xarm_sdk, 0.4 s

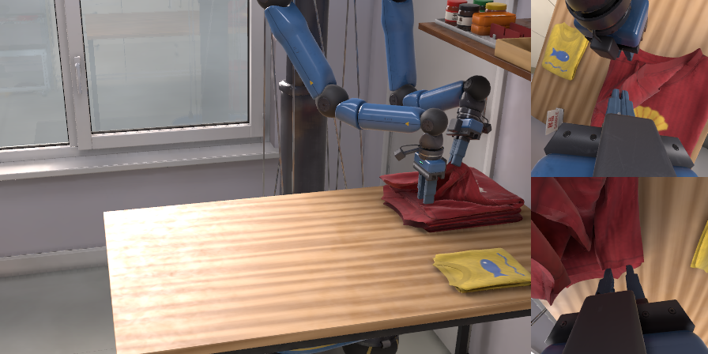R 542 53 92, -1 0 -100, 99 -14 -1, 24. L 515 164 173, 28 -45 -85, -95 -2 -31, 4. Base. Camera 2070 -1130 944, -84 38 -39, 41 91 1
right.set_servo_cartesian([542.2, 52.5, 92.3, -179.6, -0.1, 81.8])
right.set_gripper_position(221)
left.set_servo_cartesian([514.6, 164.3, 173.0, -160.1, -25.7, -97.9])
left.set_gripper_position(37)
base.move(0.0, 0.0, 0.0)

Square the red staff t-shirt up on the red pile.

right.set_servo_cartesian([541.3, 50.6, 93.2, -179.7, -0.1, 81.8])
left.set_servo_cartesian([514.8, 163.1, 172.9, -159.9, -25.7, -98.0])
left.set_gripper_position(0)
base.move(0.0, 0.1, 0.0)
